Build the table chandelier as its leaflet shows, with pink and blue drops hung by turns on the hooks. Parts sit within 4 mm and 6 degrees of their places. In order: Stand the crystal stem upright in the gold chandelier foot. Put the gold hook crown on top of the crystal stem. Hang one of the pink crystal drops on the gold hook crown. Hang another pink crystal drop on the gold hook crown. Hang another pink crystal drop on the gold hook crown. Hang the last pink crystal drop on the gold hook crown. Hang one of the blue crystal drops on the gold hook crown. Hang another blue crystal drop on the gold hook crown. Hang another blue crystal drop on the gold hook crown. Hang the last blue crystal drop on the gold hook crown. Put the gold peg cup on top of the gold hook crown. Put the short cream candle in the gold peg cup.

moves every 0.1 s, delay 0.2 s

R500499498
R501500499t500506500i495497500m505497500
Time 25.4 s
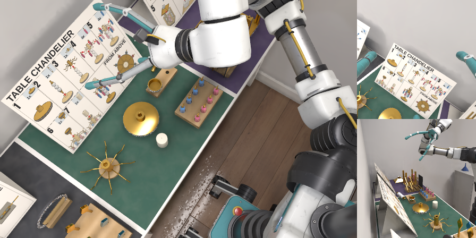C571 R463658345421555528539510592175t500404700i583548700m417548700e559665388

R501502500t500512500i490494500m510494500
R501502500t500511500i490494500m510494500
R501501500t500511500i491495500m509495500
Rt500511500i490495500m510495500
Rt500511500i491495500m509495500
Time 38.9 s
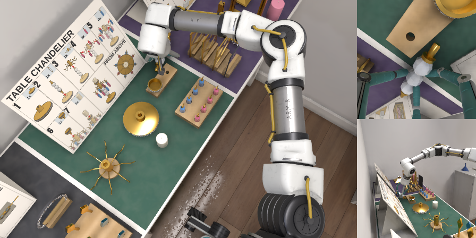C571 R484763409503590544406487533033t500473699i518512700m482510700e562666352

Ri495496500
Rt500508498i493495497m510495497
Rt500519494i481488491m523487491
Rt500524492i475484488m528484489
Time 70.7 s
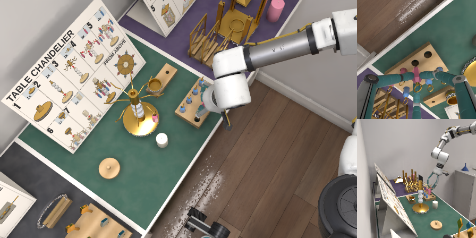C571 R520743351485595528404479520012t500489699i511507699m489507699e607628339

R458464527489535505500e470499513
R460472527490537505500
R464480524490538504500
R467484521491538504500
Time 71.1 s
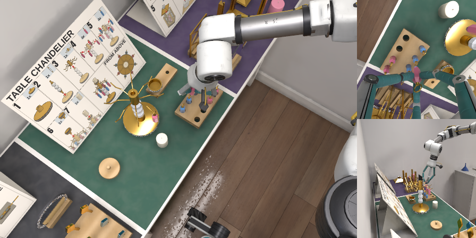C571 R508729359489597521421478557012t500489699i511507699m489507699e598628343

R469487520491538503500
R470489518492538503500
R471491517492538502500
R472492516493538501500
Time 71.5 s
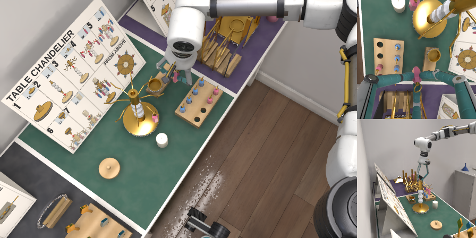C571 R495723368494599513463486592012t500489699i511507699m489507699e585629346

R472492515493538500500e460502505
R472493514494539499500
R471493513494539499500
R471494511494539498500
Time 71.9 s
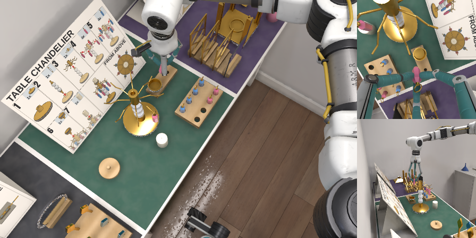C571 R484721374498600505511495599012t500489699i511507699m489507699e571630348

R469494510495538497500
R468496509495538496500
R466496507496538495500
R465497504496539495500
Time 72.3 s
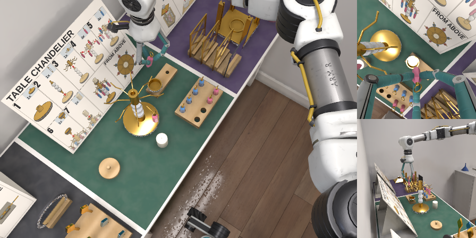C571 R475720377502600498551501586012t500489699i511507699m489507699e554632348

R462497501497539494500
R460499496497539494500
R456501488498538493500
R454503479498537492500
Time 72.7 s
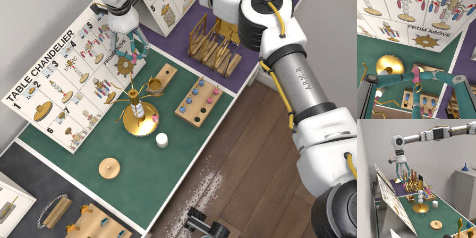C571 R460719379506599489588500547012t500489699i511507699m489507699e533634343

R458507465499535491500
R467510453499533491500
R487512454499526493500
R504510463499519495500
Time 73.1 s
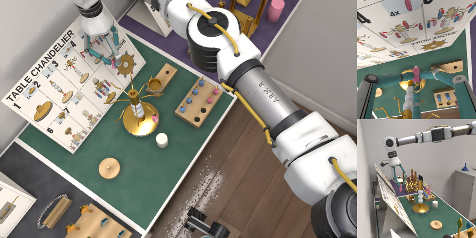C571 R445722368511598482599490504012t500489699i511507699m489507699e512637332

R510506478
R507502489500505499500
hold
hold
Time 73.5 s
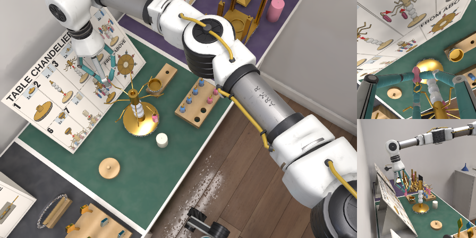C571 R446725358512597480598486487012t500489699i511507699m489507699e518639335

R500498498499500500500
hold
R501498498
hold
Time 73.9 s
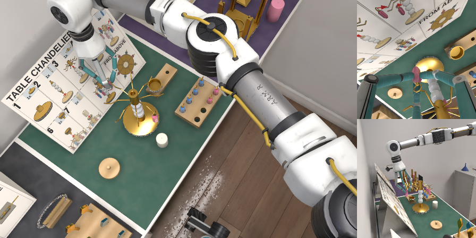C571 R446725358512597479598485487012t500489699i511507699m489507699e517639335

hold
R503499497499500500500
R505500496497500501500i488491495m514493495
R508501495
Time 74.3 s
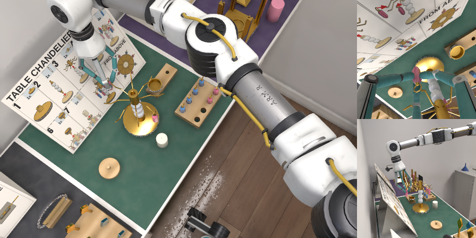C571 R446725358512597479598485487012t500489699i511507699m489507699e517639335

R509501493
R510503491
R510505491
R509506492
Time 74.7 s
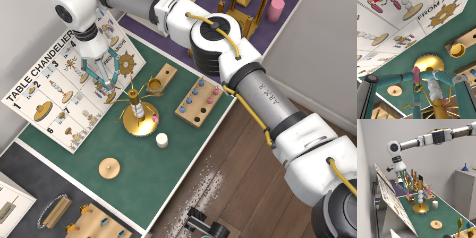C571 R448726357511596476598486487012t500488699i512506699m489507699e522640337

R508506494
R506506495
R504505497
hold
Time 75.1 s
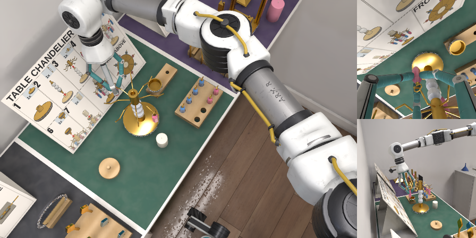C571 R451729354511597476598486487012t500488699i512506699m489507699e525642338

R500500498
hold
hold
Ri487493495m512492495
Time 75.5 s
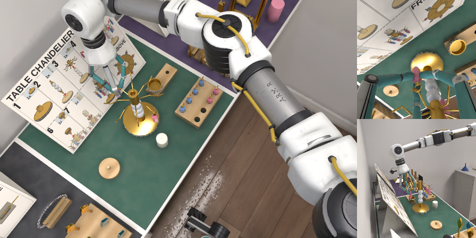C571 R452730354511596476598486487012t500488699i512506699m489507699e525642338

hold
R501499498501500497500
R501500498501500495500t500507498i491494497m510494497
R500500498501500495500t500502499i497498499m503498499
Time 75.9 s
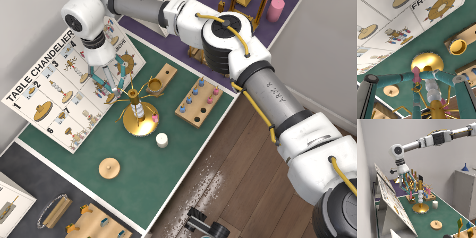C571 R452730354512596476598485487012t500488699i511507699m489507699e525642338

Rt500499500i501500500m499500500
Rt500499500i501501500m499501500
Rt500499500i501501500m499501500
Rt500498500i502501500m498501500
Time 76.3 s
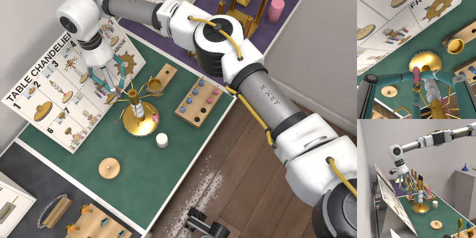C571 R452731354516596477597481487016t500487699i513507699m487508699e521642336

Rt500495500i504502500m496502500
Rt500495500
Rt500496500
Rm499501500
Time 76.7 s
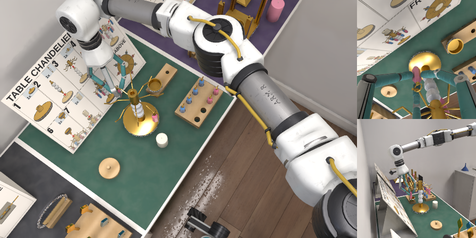C571 R452731354516596477597481487024t500482699i516509699m484510699e521642336

hold
Ri501500500m499500500
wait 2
R500493498
R499487499
R498479500
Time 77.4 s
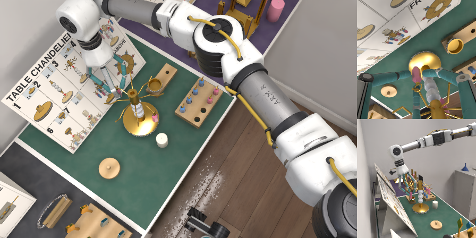C571 R452730354516596477597481487028t500480699i518510699m482510700e521642336

R497472501
R495465502
R497461502t500499500i501501500m499501500
R508462502501498501500
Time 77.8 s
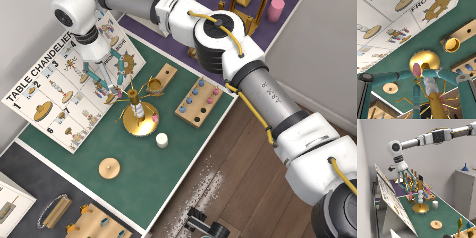C571 R450722355516596477597481487028t500480699i518510699m482510700e521638337

R524466504503495503500
R546475506505492505500
R562484506506489507500e579485527
R571498503509485509500e591490522
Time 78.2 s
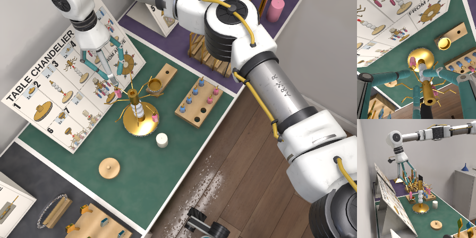C571 R460710358513598483599485493030t500479699i519511699m481511700e532631343

R572510499511480510500
R571521494514476510500
R569526490516474510500
R567530488518473509500
